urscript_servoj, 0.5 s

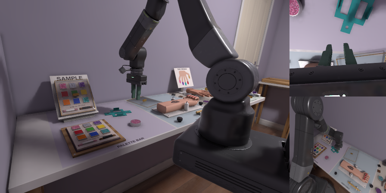R joints 5 41 96 0 43 -87, 509 -106 91, 0 1 -100, 99 -16 0, 26. Torso joints 476. Base. Camera 3 514 318, 56 -78 -27, -80 -59 5
servoj([0.0925, 0.7219, 1.6672, 0.0085, 0.7533, -1.5114])
rq_move(194)
set_torso([0.476])
set_base([0.000, 0.000, 0.0000])

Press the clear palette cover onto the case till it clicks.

servoj([0.2978, 0.8497, 1.4300, 0.0015, 0.8578, -1.7661])
set_base([0.000, 0.000, -0.0001])
